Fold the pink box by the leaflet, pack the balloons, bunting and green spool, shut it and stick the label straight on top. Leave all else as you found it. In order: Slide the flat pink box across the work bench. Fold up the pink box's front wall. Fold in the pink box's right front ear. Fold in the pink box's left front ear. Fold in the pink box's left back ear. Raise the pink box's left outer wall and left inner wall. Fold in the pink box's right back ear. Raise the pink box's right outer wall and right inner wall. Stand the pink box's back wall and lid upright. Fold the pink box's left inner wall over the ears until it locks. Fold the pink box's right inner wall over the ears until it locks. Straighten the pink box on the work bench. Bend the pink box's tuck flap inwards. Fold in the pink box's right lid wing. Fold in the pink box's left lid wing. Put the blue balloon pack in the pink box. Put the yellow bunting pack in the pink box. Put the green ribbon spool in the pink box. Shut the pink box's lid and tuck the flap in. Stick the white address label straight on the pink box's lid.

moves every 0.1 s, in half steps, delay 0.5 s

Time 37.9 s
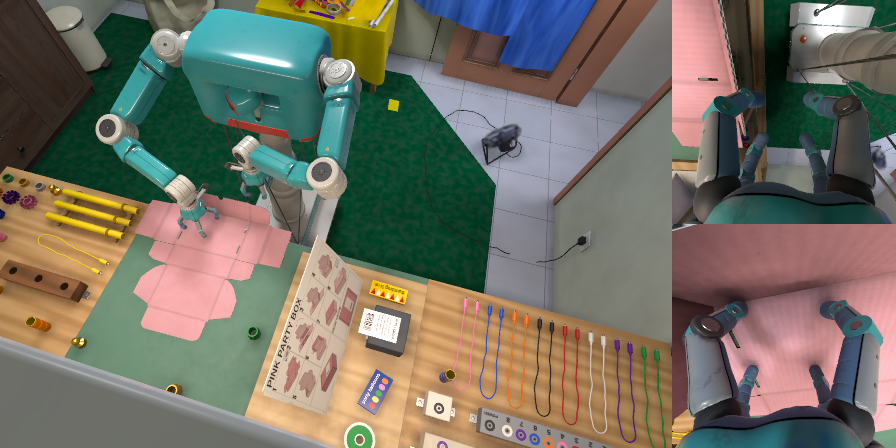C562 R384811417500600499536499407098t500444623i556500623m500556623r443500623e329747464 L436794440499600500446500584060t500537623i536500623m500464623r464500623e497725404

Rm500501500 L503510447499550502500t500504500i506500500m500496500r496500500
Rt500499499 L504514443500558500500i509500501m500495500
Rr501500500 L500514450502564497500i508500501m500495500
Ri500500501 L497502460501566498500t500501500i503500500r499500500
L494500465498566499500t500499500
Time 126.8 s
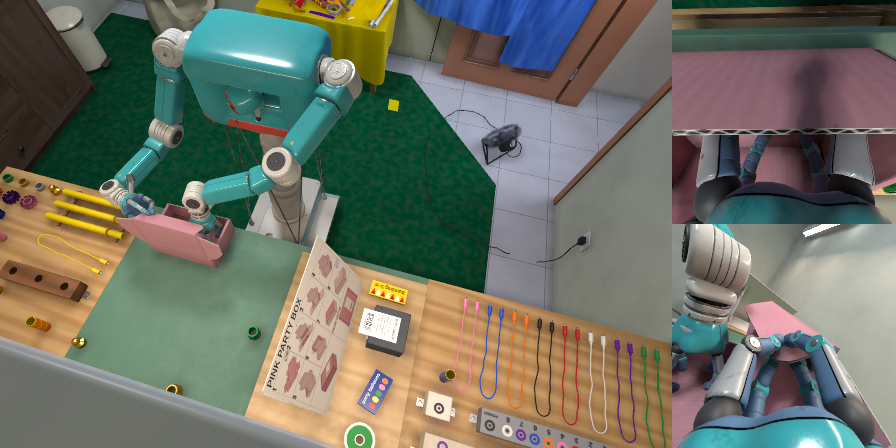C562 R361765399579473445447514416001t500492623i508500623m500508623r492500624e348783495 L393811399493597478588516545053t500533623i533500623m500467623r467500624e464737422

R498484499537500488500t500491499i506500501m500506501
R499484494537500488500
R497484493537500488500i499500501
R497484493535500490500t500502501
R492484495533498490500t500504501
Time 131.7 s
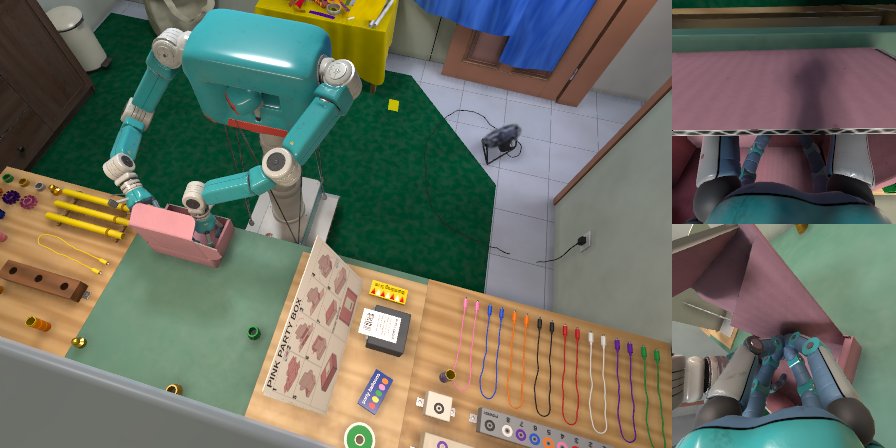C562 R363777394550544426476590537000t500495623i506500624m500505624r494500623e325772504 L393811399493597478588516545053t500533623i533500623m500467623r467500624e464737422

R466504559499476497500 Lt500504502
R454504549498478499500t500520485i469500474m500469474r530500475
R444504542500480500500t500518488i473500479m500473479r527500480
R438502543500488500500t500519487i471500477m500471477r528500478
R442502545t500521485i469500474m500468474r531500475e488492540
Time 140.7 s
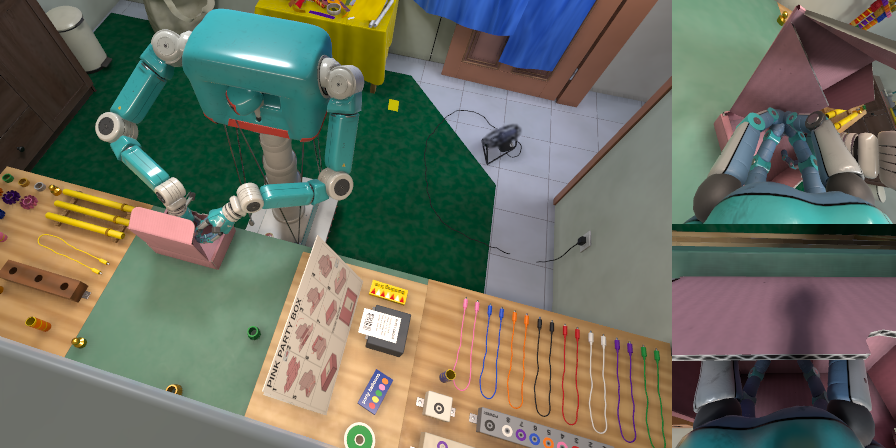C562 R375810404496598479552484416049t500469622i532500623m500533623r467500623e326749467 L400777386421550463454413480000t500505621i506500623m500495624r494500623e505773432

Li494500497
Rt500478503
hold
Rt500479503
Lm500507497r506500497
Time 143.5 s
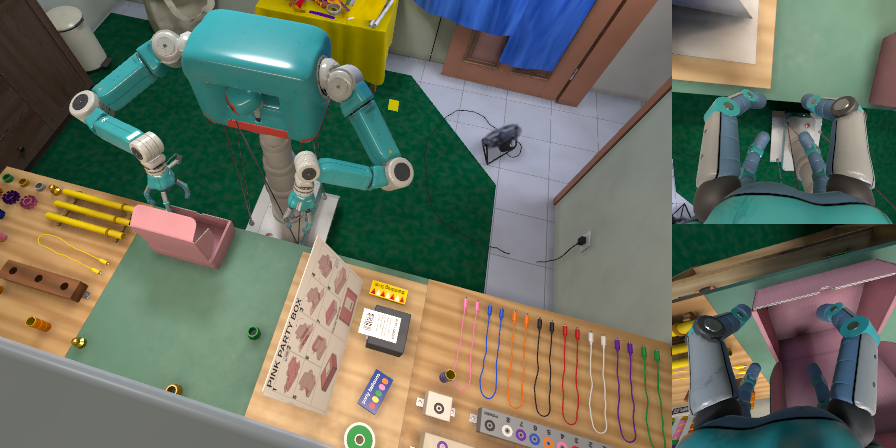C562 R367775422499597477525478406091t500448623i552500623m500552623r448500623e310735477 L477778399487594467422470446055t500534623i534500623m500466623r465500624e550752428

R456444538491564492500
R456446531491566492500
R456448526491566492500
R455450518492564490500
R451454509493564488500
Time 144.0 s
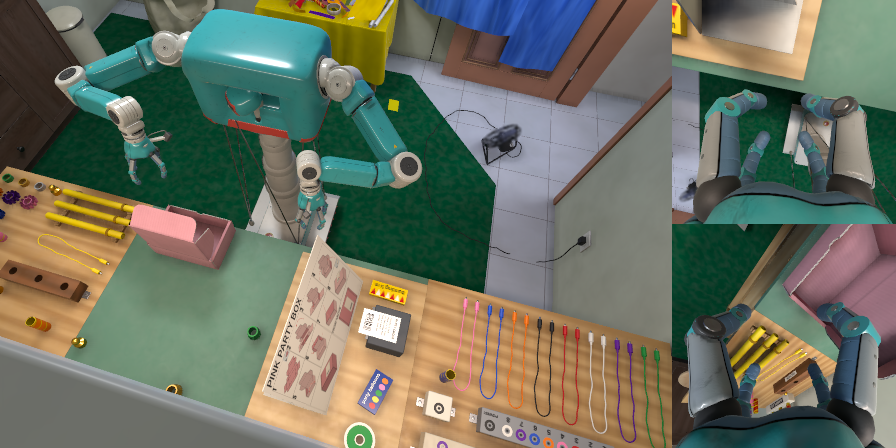C562 R354758436496596474465474410092t500447623i553500623m500553623r448500623e300725494 L486778400503595469423482439054t500534623i533500623m500466623r466500624e554745425

R451458499495564489500e497452527
R447462489496564488500e501454517
R459472490498550489500e501472510
R479490496500524493500
hold
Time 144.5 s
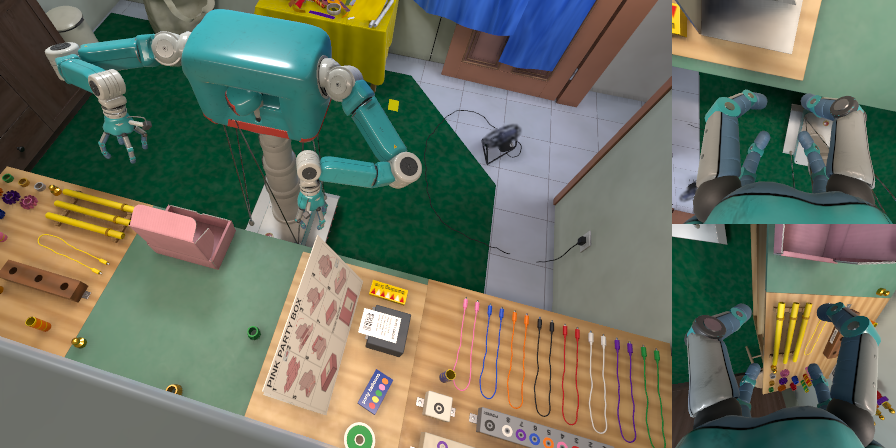C562 R342743444487595471418473449092t500447623i553500623m500553623r448500623e296713506 L485778400503595469423482439054t500534623i533500623m500466623r466500624e554745425

R502502501
hold
hold
hold
R501502503
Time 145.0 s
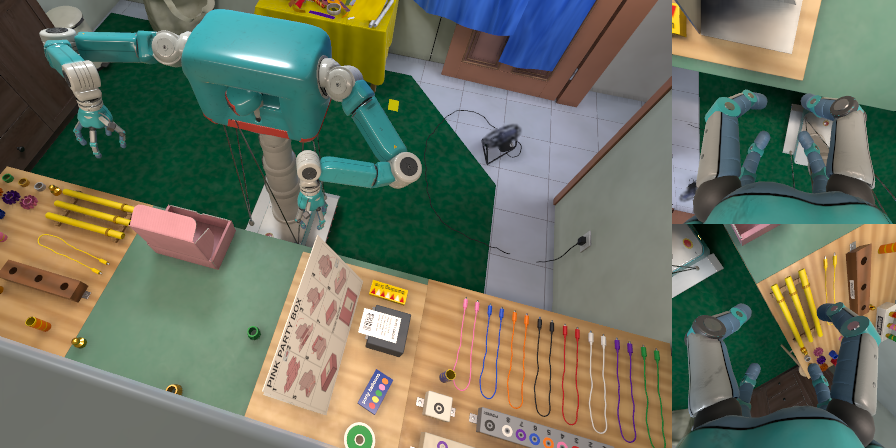C562 R330734442484596475402482493092t500447623i553500623m500553623r448500623e296704510 L485778400502595469423482439054t500534623i533500623m500466623r466500624e554745425

R501500506 L502502504
hold
hold
hold
hold
B500500502
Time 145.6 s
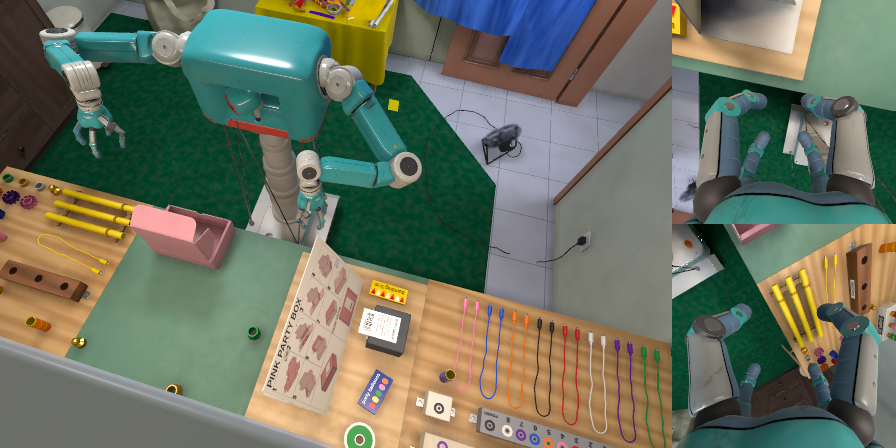C562 R331734442484596475402482493092t500447623i553500623m500553623r448500623e296704510 L485778400503595469423482439054t500534623i533500623m500466623r466500624e554745425

B500500507
B500500514
B500500522
L502502504 B500501528
R502502501 B500502532
B500503536
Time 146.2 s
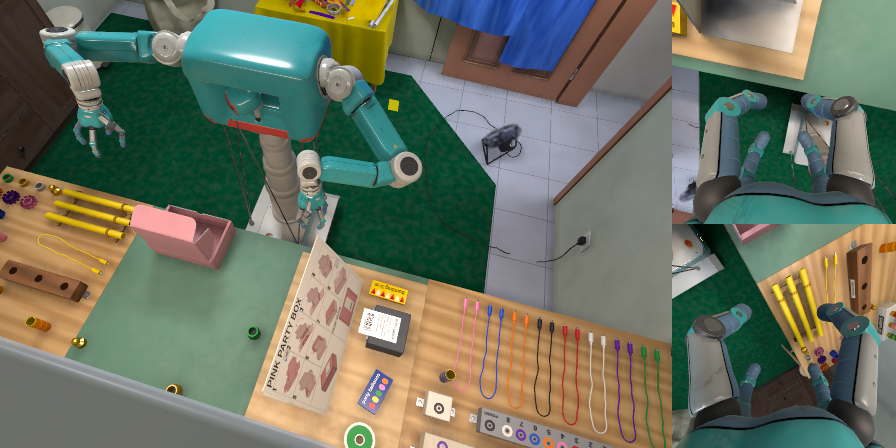C562 R331734443484596475402482493092t500447623i553500623m500553623r448500623e296704511 L486778400503595469423482439054t500534623i533500623m500466623r466500624e554745425

B500503542
R500502500 L502502501 B500504547
B500506551
R501502498 B500507556
B500508561
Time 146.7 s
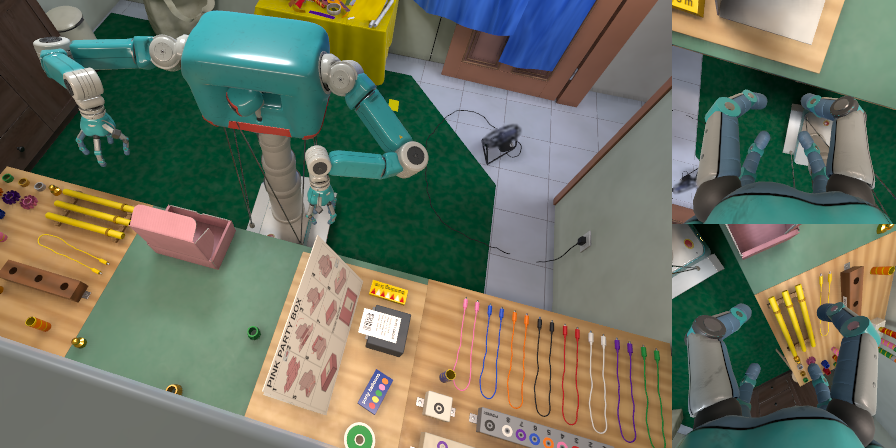C562 R336734433486596474403482484092t500447623i553500623m500553623r448500623e296704499 L495778405505595470429482432054t500534623i533500623m500467623r466500624e559745435

B500510565
B501512569
L502502501 B501514573
R503502499 B502515575
B503517579
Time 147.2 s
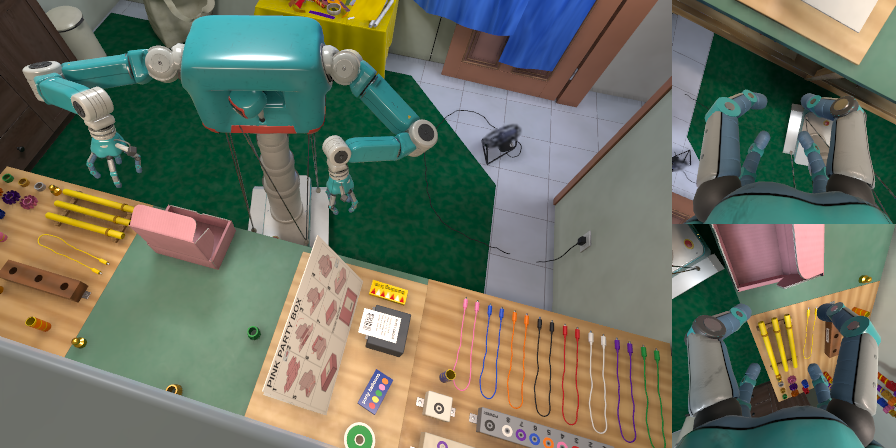C562 R350734414491596472408482467092t500447623i553500623m500553623r448500623e298704473 L511778416511595471442482420054t500534623i533500623m500467623r466500624e569745456

B503519580
B503521578
B504523577
B504525576
B503527574
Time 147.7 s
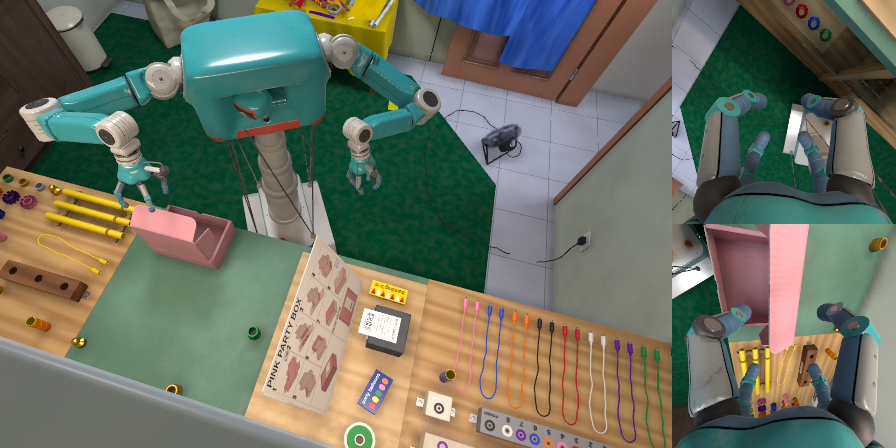C562 R376734393499596471420482443092t500447623i553500623m500553623r448500623e309704437 L531778437518595475465482408054t500534623i533500623m500467623r466500624e576744490

B502529575
B502532577
B501534575
B501536573
B501539570
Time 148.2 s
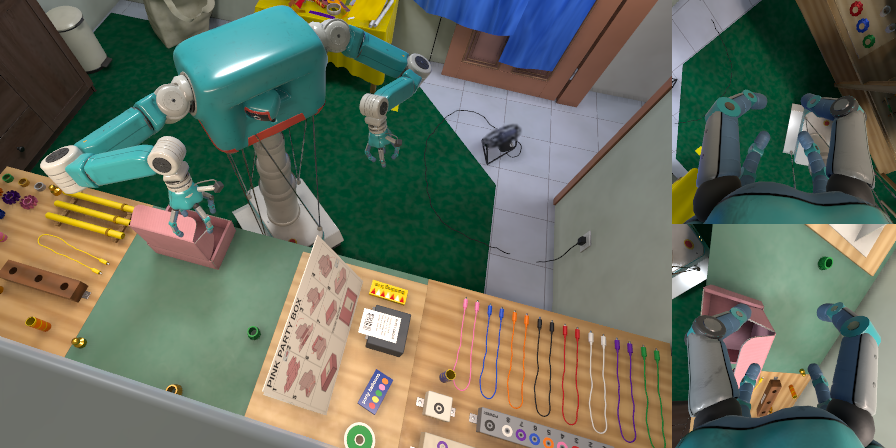C562 R414734375508596472441482421092t500447623i553500623m500553623r448500623e337704396 L547778466525595482496482402054t500534623i533500623m500467623r466500624e573744531

B501542565
B500544561
B500546557
B500549552
L502502501 B499551551
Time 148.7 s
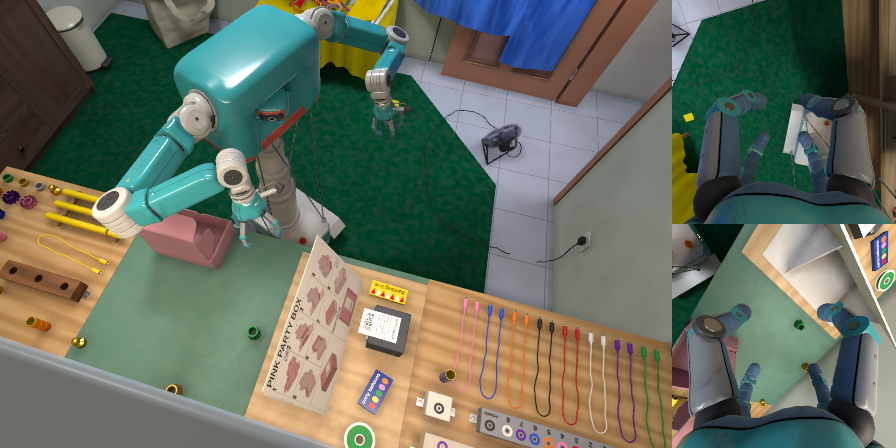C562 R457734370517596476470482406092t500447623i553500623m500553623r448500623e377704365 L553778499529595491528482406054t500534623i533500623m500467623r466500624e557744569

B498553548
B498555544
B498557539
B498559534
R497502501 B498561534
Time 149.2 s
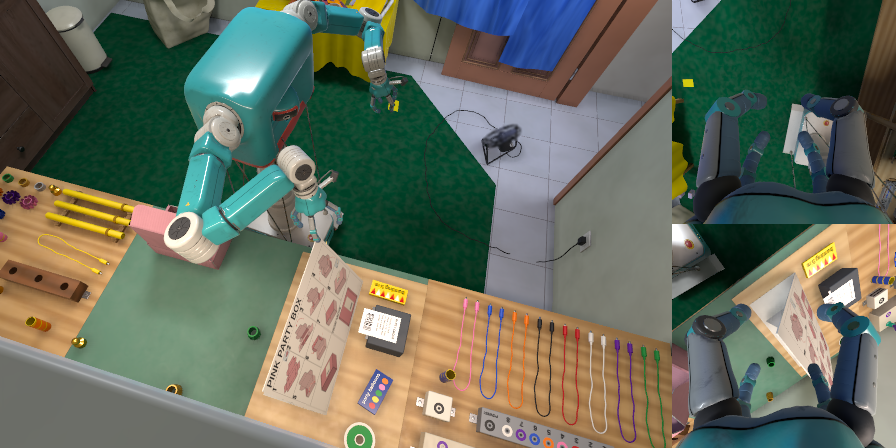C562 R496734377523596482498482402092t500447623i553500623m500553623r448500623e421704349 L551778528531595500554482418054t500534623i533500623m500467623r466500624e534744596

B499561543
B500562557
B503563550
B505563532
B508564512
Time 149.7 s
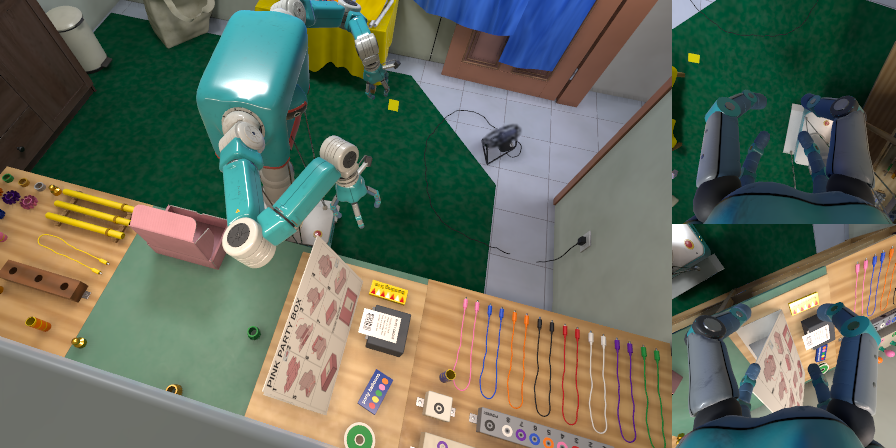C562 R518734386526596486516482403092t500447623i553500623m500553623r448500623e453704346 L546778545530595505568483428054t500534623i533500623m500467623r466500624e514744610

L499500497 B508565495
R496500499 L500502500 B506566490
B504566490
B505565501
B510564515
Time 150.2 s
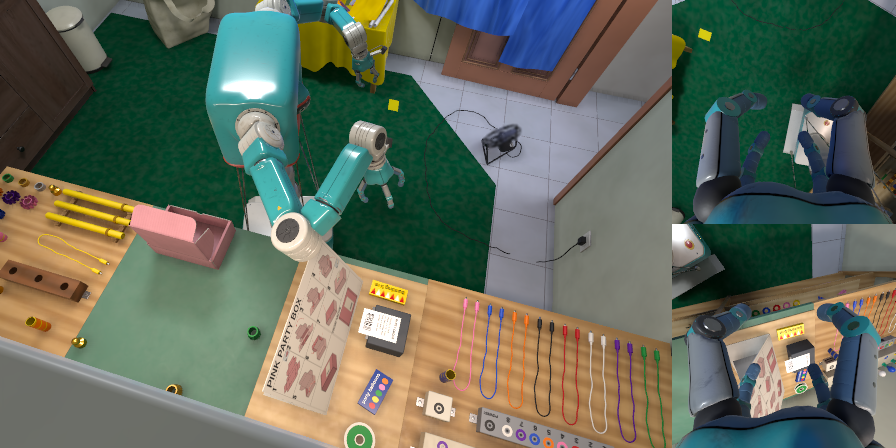C562 R537734401528596491533482408092t500447623i553500623m500553623r448500623e480705349 L535778562529595511580482442054t500534623i533500623m500467623r466500624e492744620

B521563496
B530560469
R499506490 L501498491 B536559462
B543557456
B550556452
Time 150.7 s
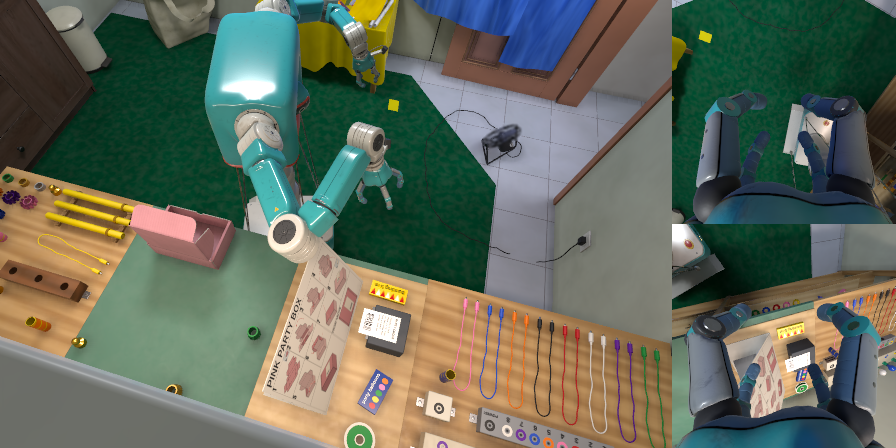C562 R538733402529595492535482408092t500447623i553500623m500553623r448500623e480704349 L535777563529595512580482443054t500534623i533500623m500467623r466500624e494744621

R504504498 L504504498 B555554449
B561552447
B566550445
B570548444
B573545442
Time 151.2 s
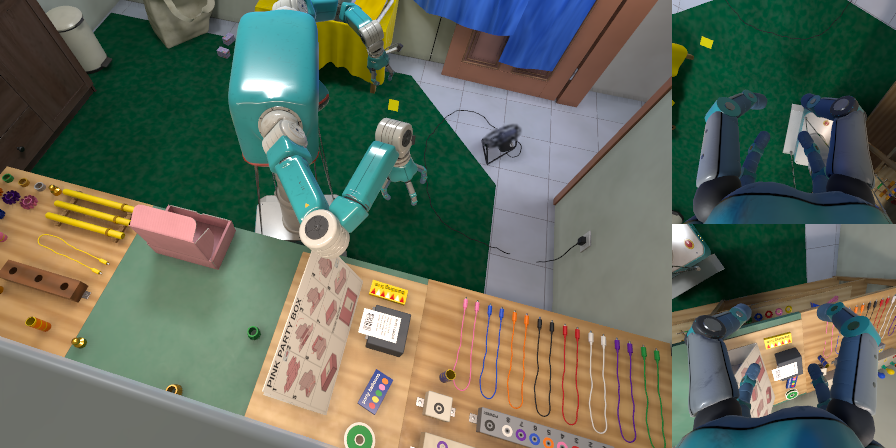C562 R554733403528595491533481407092t500447623i553500623m500553623r447500623e497704351 L553778564529595510580482442054t500534623i533500623m500467623r466500624e507744622

B575543441
B575541441
B575538443
R498502499 L498502499 B574536444
B573534444
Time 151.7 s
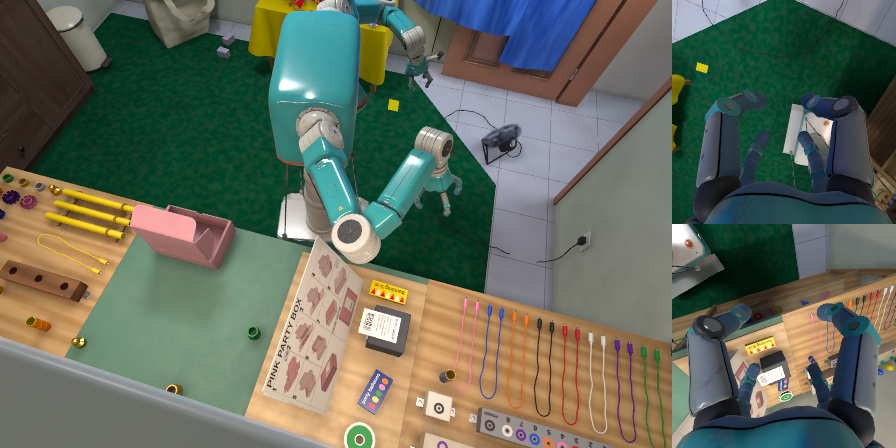C562 R577734394527596489525482405092t500447623i553500623m500553623r447500623e515704348 L591778554530595508574482435054t500534623i533500623m500467623r466500624e549744617

B570532445
B565530447
B559528450
B552527452
B545525455
